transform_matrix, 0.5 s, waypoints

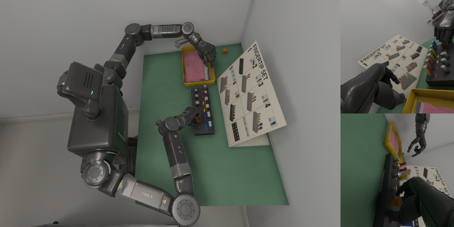R 452 27 54, 53 -8 -85, 41 90 17, 26, tips 17 17 125, 15 74 126, 6 43 74, -10 40 66, -21 39 60. L 570 318 114, 28 -42 -87, -48 72 -50, 14, tips 15 -26 124, 15 -68 126, 6 -43 74, -10 -40 66, -21 -39 60. Base. Camera 394 -324 846, -9 46 -89, 99 -9 -14
right matrix: -0.745 0.409 0.527 0.452 0.434 0.897 -0.083 0.027 -0.507 0.167 -0.846 0.054; gripper: 0.026; thumb: 0.017 0.017 0.125; index: 0.015 0.074 0.126; middle: 0.006 0.043 0.074; ring: -0.010 0.040 0.066; little: -0.021 0.039 0.060
left matrix: -0.833 -0.480 0.276 0.570 -0.554 0.720 -0.418 0.318 0.002 -0.501 -0.866 0.114; gripper: 0.014; thumb: 0.015 -0.026 0.124; index: 0.015 -0.068 0.126; middle: 0.006 -0.043 0.074; ring: -0.010 -0.040 0.066; little: -0.021 -0.039 0.060
base: 0.000 0.000 0.000

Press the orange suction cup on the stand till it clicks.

right matrix: -0.811 0.462 0.360 0.447 0.472 0.879 -0.065 0.025 -0.347 0.118 -0.931 0.074; gripper: 0.025; thumb: 0.015 0.020 0.124; little: -0.022 0.039 0.060
left matrix: -0.827 -0.486 0.281 0.569 -0.562 0.716 -0.415 0.318 0.000 -0.501 -0.865 0.115; gripper: 0.015; index: 0.015 -0.067 0.126; ring: -0.010 -0.041 0.064
